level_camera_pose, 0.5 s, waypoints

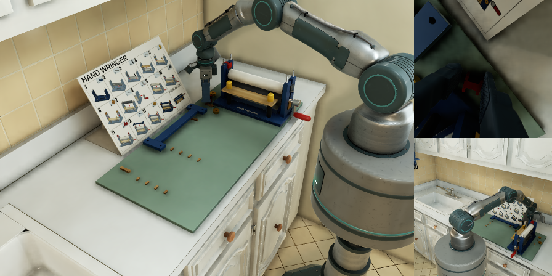R -18 821 1407, 0 100 0, -2 0 100, 34. Base. Camera 852, -1 60 80, 100 2 0
R496705602500600500498500600034 B500500500

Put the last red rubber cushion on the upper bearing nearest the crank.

R495706602500600500498500600015
